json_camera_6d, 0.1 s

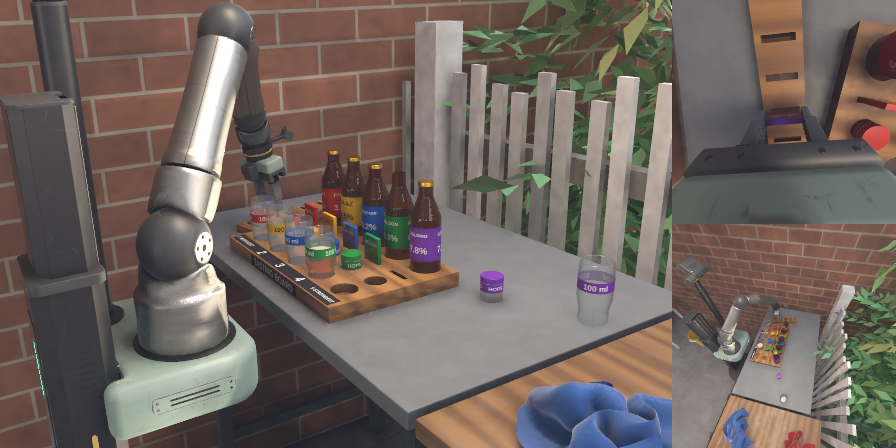R -154 -50 1628, 18 88 44, 68 21 -70, 47. Base. Camera 522, -3 -95 -32
{"arm": {"position": [-0.154, -0.050, 1.628], "rotation": [0.712, -0.424, 0.560, 0.679, 0.213, -0.702], "gripper": 0.047}, "base": [0.000, 0.000, 0.000]}

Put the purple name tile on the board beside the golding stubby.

{"arm": {"position": [-0.154, -0.064, 1.622], "rotation": [0.711, -0.424, 0.561, 0.680, 0.211, -0.703], "gripper": 0.041}, "base": [0.000, 0.000, 0.000]}
